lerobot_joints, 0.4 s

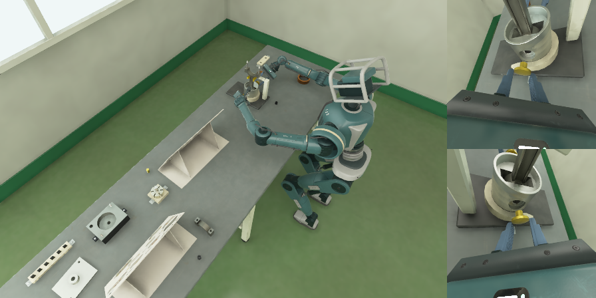R joints 60 32 -40 62 -90 67 -92, 664 -179 68, 40 69 -60, 84 -1 55, 33. L joints 85 24 -90 61 -61 39 -84, 668 20 74, 37 -71 -59, -84 2 -54, 33. Torso joints 277. Base. Camera -46 1217 1409, 35 -47 -81, -82 -58 -1
{"right_j1.pos": 60.4, "right_j2.pos": 31.7, "right_j3.pos": -40.0, "right_j4.pos": 62.2, "right_j5.pos": -89.9, "right_j6.pos": 66.9, "right_j7.pos": -92.3, "right_grip.pos": 30, "left_j1.pos": 84.5, "left_j2.pos": 23.5, "left_j3.pos": -90.4, "left_j4.pos": 60.9, "left_j5.pos": -60.7, "left_j6.pos": 39.1, "left_j7.pos": -84.3, "left_grip.pos": 30, "t1.pos": 276.8, "forward.pos": 0.0, "left.pos": 0.0, "turn_left.pos": 0.0}

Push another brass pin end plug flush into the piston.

{"right_j1.pos": 60.3, "right_j2.pos": 31.8, "right_j3.pos": -40.2, "right_j4.pos": 62.7, "right_j5.pos": -90.3, "right_j6.pos": 66.4, "right_j7.pos": -91.5, "right_grip.pos": 22, "left_j1.pos": 84.0, "left_j2.pos": 22.2, "left_j3.pos": -90.3, "left_j4.pos": 59.6, "left_j5.pos": -60.7, "left_j6.pos": 39.3, "left_j7.pos": -84.8, "left_grip.pos": 22, "t1.pos": 276.8, "forward.pos": 0.0, "left.pos": 0.0, "turn_left.pos": 0.0}
